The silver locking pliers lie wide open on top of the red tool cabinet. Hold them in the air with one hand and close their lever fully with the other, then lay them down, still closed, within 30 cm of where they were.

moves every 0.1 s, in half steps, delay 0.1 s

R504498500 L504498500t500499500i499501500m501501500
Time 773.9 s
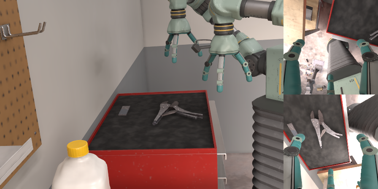C516 R534561614500600500561500421142t500418647i571541647m429541647e569514673 L560568532500600500438500579142t500582647i571459647m429459647e622524500

R500502504500502500500 L507498505502500504500t500491500i492505500m508505500
R495510511500504500500 L510496517503502508500t500488500i490506500m510506500
R486522520502506500500 L518496534508504515500t500489500i490505500m510505500
R479536529502510500500 L526494551511506521500t500492500i490505500m509505500
R472550538502512502500 L534496562516506528500t500494500i490505500m510505500
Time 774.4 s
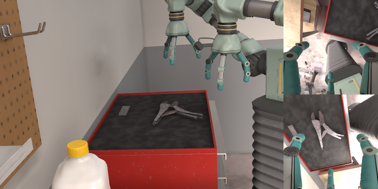C516 R531565617501600501558500418142t500418647i571541647m429541647e568517676 L563568538492600504440492580120t500568647i559466647m441466647e624525496

R469558542502514502500 L539500574516508532500t500495500i490506500m510506500
R469566544502516502500 L542504577518510534500t500495500i491506500m509506500
R471570542502518500500 L544508579521510536500t500493500i490506500m510506500
R474574537504516500500 L544514577521508536500t500492500i490506500m510506500
R476576533504516501500e474554521 L544520577521508536500t500492500i490506500m510506500
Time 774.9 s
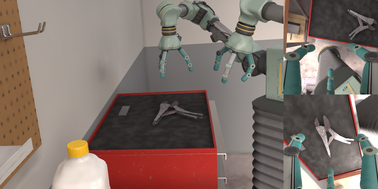C516 R523581627501600502547501412142t500418647i571541647m429541647e564527683 L571569556465592519452465581091t500558647i544475647m456475647e626532486

R481580527504516501500 L540530576519510536500t500492500i490506500m510506500
R485584522502516502500 L533538572521510536500t500491500i490506500m511506500
R490578515502514500500 L524542564518510532500t500491500i489506500m511506500
R495566509502512500500 L512542549515508526500t500489500i489506500m511506500
R500546502502510500500 L502534532512506519500t500488500i489506500m510506500
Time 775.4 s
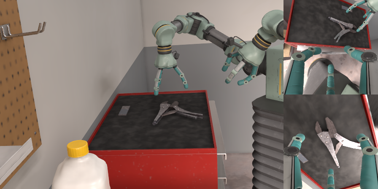C516 R519600632501600504536503407142t500418647i571541647m429541647e559540687 L576578573444576534471443577058t500545647i529483647m471483647e621542484

R504530500 L498524516508504513500t500488500i495503500m505503500
R504514500500504502500 L499512506505502507500t500487500i496502500m504502500
Lt500493499i498501499m502501499
L502500502t500493498i489507496m511506496
Lt500495500i499501500m501501500
